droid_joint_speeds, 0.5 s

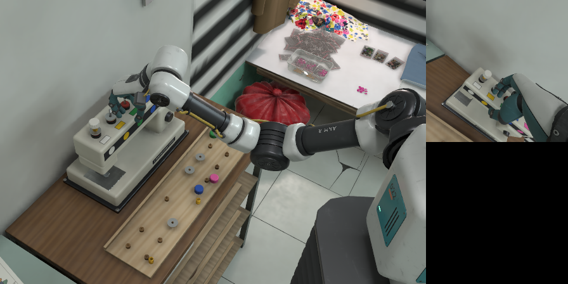R joints 40 20 88 5 -91 18, 587 -403 281, 1 -1 -100, 91 -41 1, 32, tips 15 23 124, 24 70 125, 7 70 125, -10 40 66, -21 39 59. Torso joints 390. Base. Camera 439 495 1207, -5 -66 -75, -100 0 7

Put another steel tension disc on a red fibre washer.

[-0.58, -0.15, 0.68, 0.10, -0.04, -0.19, 0.67, 0.000, 0.000, 0.000, 0.000, 0.000, 0.000, 0.000, 0.000, 0.000, 0.000, 0.000, 0.000, 0.000, 0.000, 0.000, 0.000, 0.000, 0.000, 0.000]
